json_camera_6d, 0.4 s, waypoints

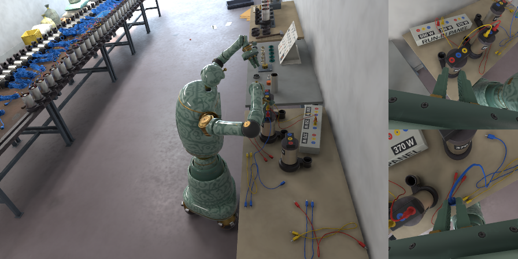R 419 -61 1831, 30 80 52, -48 60 -64, 12. L 447 -457 2171, 47 88 -7, -85 43 -32, 19. Base. Camera 1428, -17 -78 -61
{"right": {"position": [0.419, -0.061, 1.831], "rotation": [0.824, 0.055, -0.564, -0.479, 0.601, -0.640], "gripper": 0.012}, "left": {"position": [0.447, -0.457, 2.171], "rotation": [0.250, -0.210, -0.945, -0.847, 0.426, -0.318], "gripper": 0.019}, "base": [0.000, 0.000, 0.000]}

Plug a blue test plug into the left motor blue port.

{"right": {"position": [0.430, -0.157, 1.879], "rotation": [0.808, -0.370, -0.459, -0.141, 0.634, -0.760], "gripper": 0.000}, "left": {"position": [0.447, -0.457, 2.171], "rotation": [0.250, -0.211, -0.945, -0.847, 0.425, -0.319], "gripper": 0.019}, "base": [0.000, 0.000, 0.000]}
